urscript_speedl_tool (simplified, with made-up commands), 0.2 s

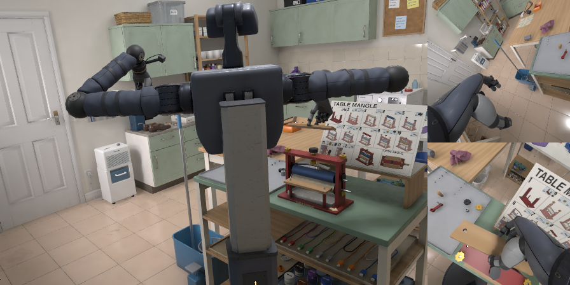R 420 372 1540, -46 88 -13, 61 42 67, 31, tips 15 13 124, 15 74 125, 6 45 63, -10 43 56, -22 42 51. L -306 189 1530, -1 100 0, 6 0 -100, 75, tips 15 -2 125, 24 -92 125, 6 -92 126, -10 -40 66, -21 -40 59. Base. Camera 701, -2 26 97, 100 8 0

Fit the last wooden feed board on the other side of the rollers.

right: speedl(in_tool([0.002, 0.001, 0.001, 0.00, 0.00, 0.00]), a=5)
right: rq_move(211)
right: set_thumb([0.000, 0.000, 0.000])
right: set_index([0.000, 0.000, 0.000])
right: set_middle([0.000, 0.000, 0.000])
right: set_ring([0.000, 0.000, 0.000])
right: set_little([0.000, 0.000, 0.000])
left: speedl(in_tool([-0.006, 0.001, 0.000, 0.00, 0.00, 0.00]), a=5)
left: rq_move(55)
left: set_thumb([0.000, 0.000, 0.000])
left: set_index([0.000, 0.000, 0.000])
left: set_middle([0.000, 0.000, 0.000])
left: set_ring([0.000, 0.000, 0.000])
left: set_little([0.000, 0.000, 0.000])
set_base([-0.001, 0.000, -0.32])
